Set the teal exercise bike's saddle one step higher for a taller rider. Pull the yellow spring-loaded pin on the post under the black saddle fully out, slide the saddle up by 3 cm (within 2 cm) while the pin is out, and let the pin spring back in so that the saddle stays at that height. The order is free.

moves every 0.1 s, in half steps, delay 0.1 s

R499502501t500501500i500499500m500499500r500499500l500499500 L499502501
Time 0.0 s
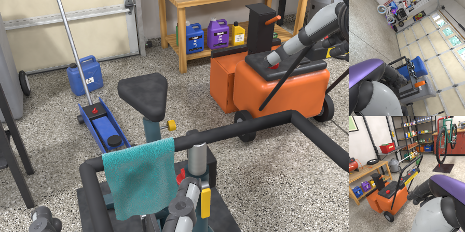C536 R572590448457570557580500560168t526482716i537682718m507683719r478684713l451681680e671490414 L479588328495494600597475503168t526519716i537318718m507317719r478316713l451319680e503682187

R496504504499500501500t500509501i500491501m500491500r500491500l500494504e519510507
R493506507497502505500t500512501i500486501m500488500r500488500l500492504e526524523
R488514513489504512500t500515501i500486500m500488500r500488500e539538535 L497500503
R485522522485504519500t500513500i500489500m500488500r500488500e553548541
R484532527480504523500t500513500i500488500m500488500r500488500l500499501
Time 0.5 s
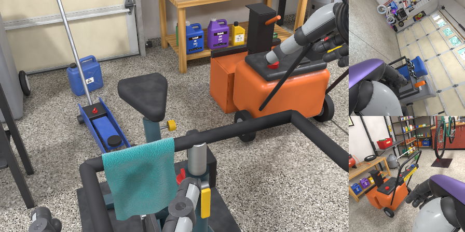C536 R571593449454570555581508558145t526497718i537666719m507670719r478671713l451673684e673494418 L479588328495494600597475503168t526519716i537318718m507317719r478316713l451319680e503682187

R485540532476504527500t500513500i500487500m500488500r500488500l500498501
R485548535474502528500t500513500i500488500m500488500r500488500l500496502
R488556538474502525500t500512500i500488500m500488500r500488500l501493503
R489560539473502524500t500510500i500488500m500488500r500488500l500496502
R490562543472504522500t500510500i500488500m500488500r500488500l500495502
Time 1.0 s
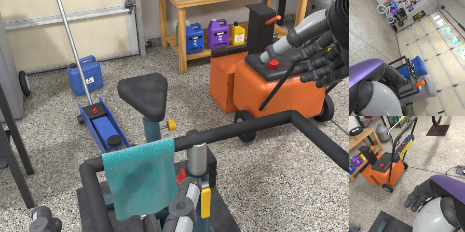C536 R566605457439568540577540550106t526516718i537647719m507650719r478651713l452667687e689515432 L479588328495494600597475503168t526519716i537318718m507317719r478316713l451319680e503682187

R490568546470504521500t500509500i500488500m500488500r500488500l500493503
R489572548471504518500t500509500i500488500m500488500r500488500l501492503e560622532
R487576549472506517500t500508500i500488500m500488500r500488500l501489503e549618526
R484578551472508517500t500508500i500488500m500488500r500488500l500485501e540618521
R481582554469510517500t500508500i500495500m500488500r500488500l500488500e530598513
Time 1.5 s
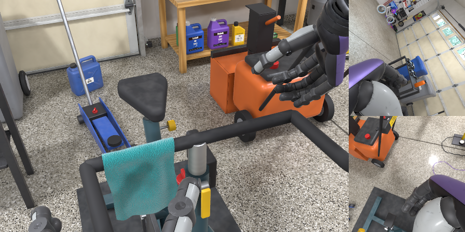C536 R563623468427564522568566532073t526530718i537627719m507631719r478631713l452654691e704548444 L479588328495494600597475503168t526519716i537318718m507317719r478316713l451319680e503681187

R475586557468510515500t500509500i500495500m500495500r500495500l500490499e519584510
R470584556469510514500t500509500i500497500m500495500r500496500l500488500e506576510
R467584559472510514500t500499500m500499500l500485500e498572510
R462580560474512513500t501508498i500493499m500494499l500485500
R460572554477512513500t500503500i501500500m500499500l500497500
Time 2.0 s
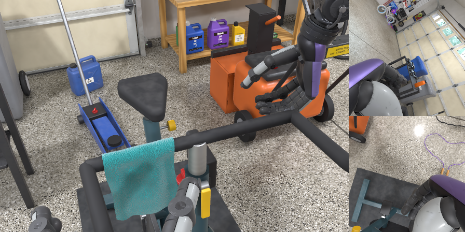C536 R556645482419558509558581504055t526539718i537620719m507621719r478622713l452632691e707577448 L479588328495494600597475503168t526519716i537318718m507317719r478316713l451319680e503682187

R457566551478512511500t500509499i500496499m500498499l500495500e480574504
R453558550479514513500t499498501i500503500m500501500e473570503
R452558551481516512500t500502500i500499500m500499500e466570501
R446562553478516511500t500498501i500503501m500501501e459568499
R436564554477518513500e451570496
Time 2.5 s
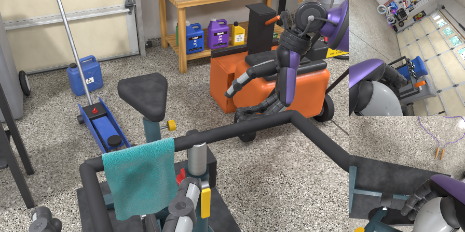C536 R544662494414550502549584478048t526545717i537618719m507619719r478621713l452625691e694609450 L479588328495494600597475503168t526519716i537318718m507317719r478316713l451319680e503681187

R427564554476520516500e438572494
R418562549476522516500
R412554543476522516500
R407546534479522516500
R415536528484522512500
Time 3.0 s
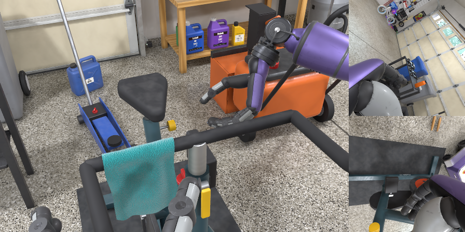C536 R522676505408539500534579449050t526544718i537620720m507620719r478621713l452624691e668630449 L479588328495494600597475504168t526519716i537318718m507317719r478316713l451319680e503681187

R427524520490520509500
R444514512494516508500
R466510506497510505500
R483504507500508503500
R494500505
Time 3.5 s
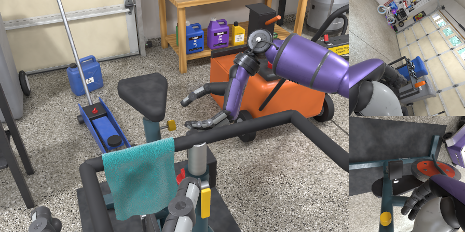C536 R507680509406533506522575438050t526544718i537620720m507620719r478621713l452624691e651637446 L479588328495494600597475503168t526519716i537318718m507317719r478316713l451319680e503681187

hold
R500502503
hold
hold
hold
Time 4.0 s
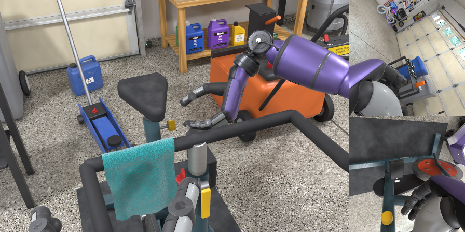C536 R506680509406533508521576438050t526544718i537620720m507620719r478621713l452624691e652637446 L479588328495494600597475503168t526519716i537318718m507317719r478316713l451319680e503682187

R498502504
hold
hold
hold
hold
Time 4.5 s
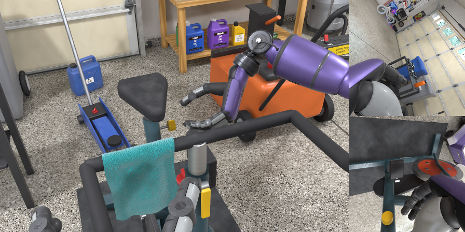C536 R506680509406533508521575438050t526544718i537620720m507620719r478621713l452624691e651637446 L479588328495494600597475503168t526519716i537318718m507317719r478316713l451319680e503682187

R490504501t500506500i500494500m500495500r500495500l500495500
R480504499
R470506497i500494500m500494500r500495500l500495500
R463506495t500503499i500498499m500499499r500497500l500497500
R452510494t500508498i500495499m500498499
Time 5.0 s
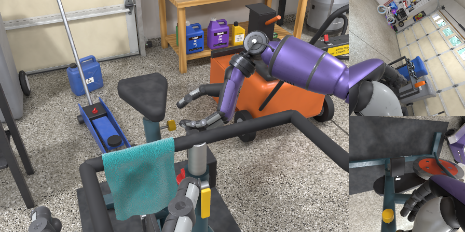C536 R502681509406533508521575438038t527550718i537613720m507614719r478616713l452619691e648637446 L479588328495494600597475503168t526519716i537318718m507317719r478316713l451319680e503682187

R441514497t500501500i500501500m500499500
R441514499i500501501r500499500
R449514500
R460512503
R470514508
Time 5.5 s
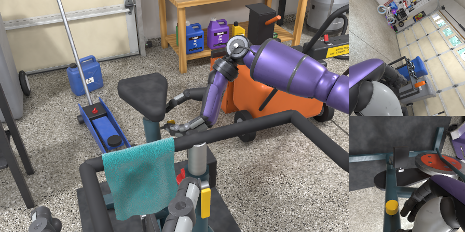C536 R488684507406532507521575438035t527552718i537613720m507613719r478614713l452618691e634636444 L479588328495494600597475503168t526519716i537318718m507317719r478316713l451319680e503682187

R479518513t500499500
R489516518
R500516518
R509514522t500498500i500502499m500502500r500502500l500502500
R515514526
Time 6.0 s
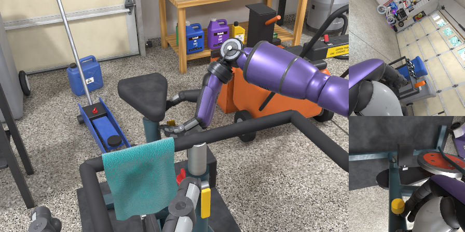C536 R485687510406532507521575437037t527550718i536613720m507613719r478614713l452618691e626635442 L479588328495494600597475503168t526519716i537318718m507317719r478316713l451319680e503682187

R521514530t500496500i502504500m500504500r500504500l500503500
R521516530i502504500
R521516530t500498500i503503500l500502500
R515518526
hold
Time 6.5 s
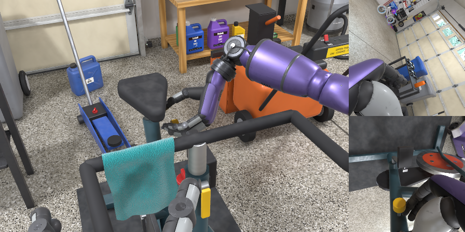C536 R488686512406532507520574436046t526547718i534619719m507617719r478618713l452621691e627634443 L479588327495494600597475503168t526519716i537318718m507317719r478316713l451319680e503682187

Ri504499500
Ri504498501
Rt500497500i505501501m500503500r500503500l500503500
R511516525509498498500
R511510528511498498500t500496500i506503500m500504500r500504500l500504500
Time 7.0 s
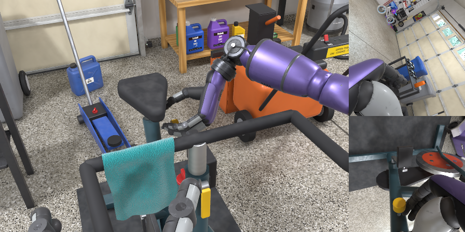C536 R488686512406532507520574435048t526545718i535620720m507619719r478620713l452623691e627634443 L479588327495494600597475503168t526519716i537318718m507317719r478316713l451319680e503682187

R510508529513498499500t500496500i506503500m500504500r500504500l500504500
R511506530513500499500t500496500i506501499m500504500l500504500
R511504530513500499500t500493500i506502499m500505500r500505500l500505500
R509502532516498499500t499491501i506500499
R511500533516496499500t498484501i507502500m500505500r500506500l500505500
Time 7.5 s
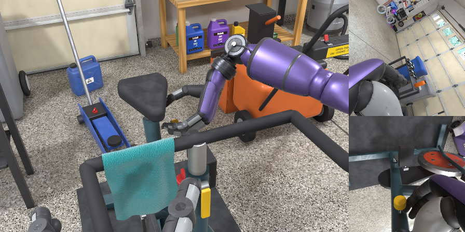C536 R487684514405531509518575437055t529546717i536630719m507625719r478626713l452630691e628634443 L479588327495494600597475503168t526519716i537318718m507317719r478316713l451319680e503682187

R511498533517496498500t496482501i507500500r500503500e521500505
R509496535517496498500t494475501i507502500m500506500r500506500l500506500
R508496533520496498500t492474501i507498500m500502500r500502500l500502500
R508494533t491464501i508503500m500506500r500506500l500506500
R508492533521496497500t489464501i508499500m500501500r500501500l500501500
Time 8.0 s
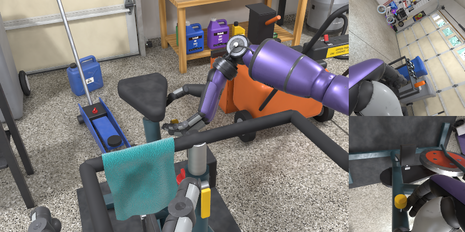C536 R488683514405528510516577438060t533547716i536634719m507631719r478633713l452636691e630636443 L479588328495494600597475503168t526519716i537318718m507317719r478316713l451319680e503682187

R506488534524496497500t487455500i508506500m500507500r500507500l500507500
R506488534t486452499i508506500
R506488534t485450498i509506500
Rt486453497
Rt488459496
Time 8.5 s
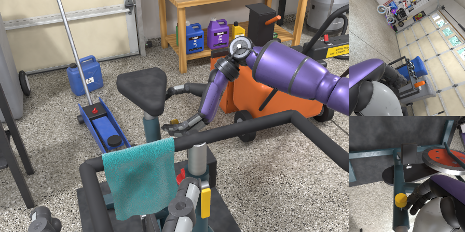C536 R488682514404525513513578439085t527528717i536640719m507639719r478640713l452643691e634638443 L479588328495494600597475503168t526519716i537318718m507317719r478316713l451319680e503682187

Rt489462496
Rt491470496i509501500
R504494531520492490500t492474497
Rt493477497
Rt494480497i509500501
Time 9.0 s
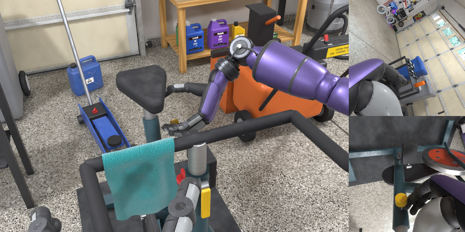C536 R488682515404525512513579440092t525522718i536641719m507639719r478640713l452643691e634638443 L479588328495494600597475503168t526519716i537318718m507317719r478316713l451319680e503682187

R505496530t494480497i509499501
Rt494484497i509497501
Rt495486497
Rt495487498i509496500
Ri509495500
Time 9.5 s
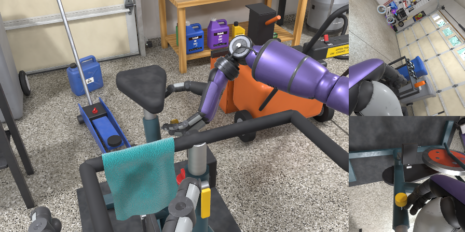C536 R488681515404526512513579440090t526525715i537643720m507639719r478640713l452643691e633637443 L479588327495494600597475503168t526519716i537318718m507317719r478316713l451319680e503682187

Ri509494500
Ri508493500
Rt494486499i508492500
Ri508491499
Rt494487499i508490499
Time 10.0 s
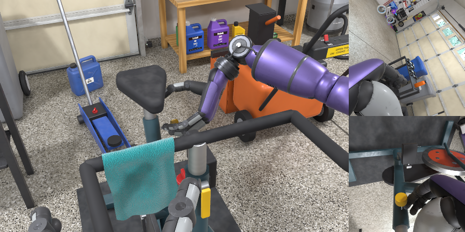C536 R488681515404526512514579440090t527525715i537643720m507639719r478640713l452643691e633637443 L479588327495494600597475503168t526519716i537318718m507317719r478316713l451319680e503682187

hold
Rt494488500i508490500
Rt495489500i508490500
Rt495490500i508489500
Ri507488500
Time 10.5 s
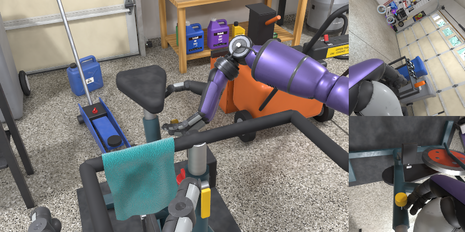C536 R488681515404526512514578439090t527524715i537642719m507639719r478640713l452643691e633637443 L479588327495494600597475503168t526519716i537318718m507317719r478316713l451319680e503682187

Rt495491500
Rt495493500i507487500
Rt495494500i507486499
Rt495496500
R505500527t498497502i502496500
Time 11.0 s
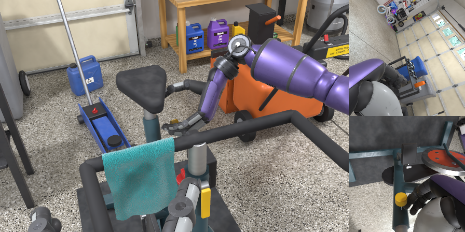C536 R487681515404527511514578440091t527524715i537642719m507639719r478640713l452643691e632637443 L479588327495494600597475503168t526519716i537318718m507317719r478316713l451319680e503682187

R499500520t499503502i500496500m500498500
R492502509t500511501i500492500m500495499r500497500l500497500
R486508496t501520498i501485499m500493498
R491510487t500519498i502484499m500493499r500494500l500494500
R500510479t501522496i502480498m500491499
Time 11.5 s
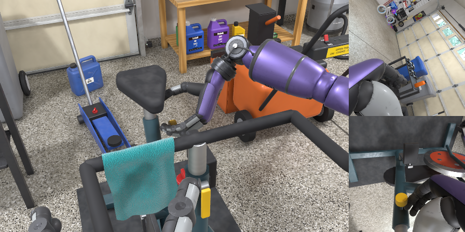C536 R485682513405527512516581443071t527539716i534638719m507633718r478637713l452640691e632637443 L479588328495494600597475503168t526519716i537318718m507317719r478316713l451319680e503682187

R510506475t500512499m500492500r500494500l500494500
R520502474t500508499i501489499m500493500
R528500480t498481504i501506502m500503502r500497500
R542498490i501508502
R554494497m500505501
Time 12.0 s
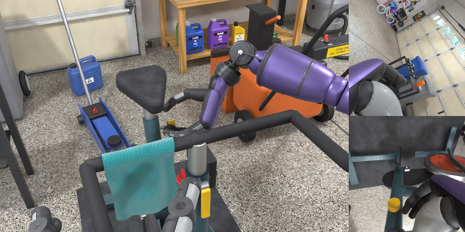C536 R490683507405528513517583447054t527545716i537625719m507626719r478631713l452634691e642640443 L479588328495494600597475503168t526519716i537318718m507317719r478316713l451319680e503682187

R568490504
R575490509
R579492513
R581494516e579488505
R581494516
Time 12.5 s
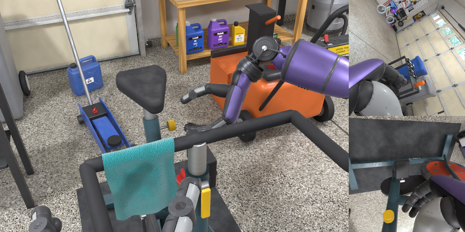C536 R509680509405528513517583447068t526535718i537629719m507629719r478630713l452634691e661639445 L479588328495494600597475503168t526519716i537318718m507317719r478316713l451319680e503682187

R573496516
R560494513
R546498510
R531500507
R515500505
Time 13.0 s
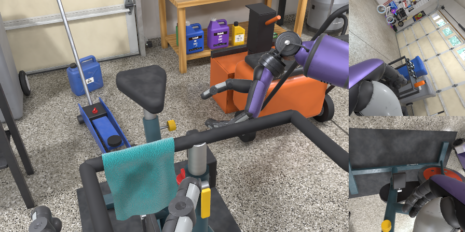C536 R526679512405528512517583447068t526535718i537629719m507629719r478630713l452634691e676635446 L479588328495494600597475503168t526519716i537318718m507317719r478316713l451319680e503682187

hold
hold
hold
hold
hold
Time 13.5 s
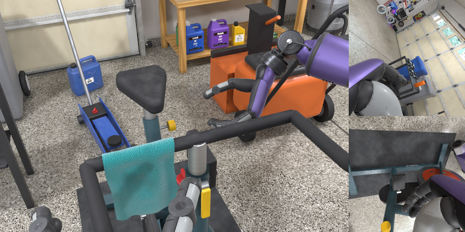C536 R527678512405528512518583447068t526535718i537629719m507629719r478630713l452634691e678634446 L479588328495494600597475503168t526519716i537318718m507317719r478316713l451319680e503682187

hold
hold
hold
hold
hold
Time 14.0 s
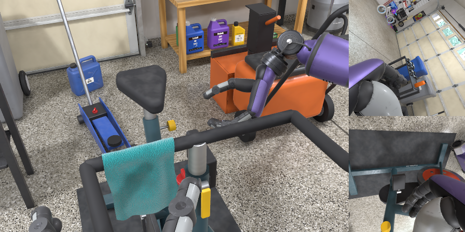C536 R527678512405528512518583447068t526535718i537629719m507629719r478630713l452634691e678634446 L479588328495494600597475503168t526519716i537318718m507317719r478316713l451319680e503682187

hold
hold
hold
hold
hold
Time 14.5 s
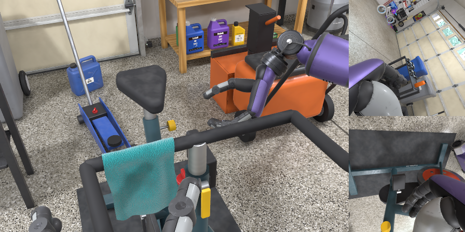C536 R527678512405528512518583447068t526535718i537629719m507629719r478630713l452634691e678634446 L479588328495494600597475503168t526519716i537318718m507317719r478316713l451319680e503682187

hold
hold
hold
hold
hold
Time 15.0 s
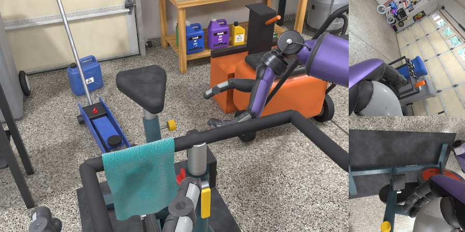C536 R527678512405528512518583447068t526535718i537629719m507629719r478630713l452634691e678634446 L479588328495494600597475503168t526519716i537318718m507317719r478316713l451319680e503682187

done
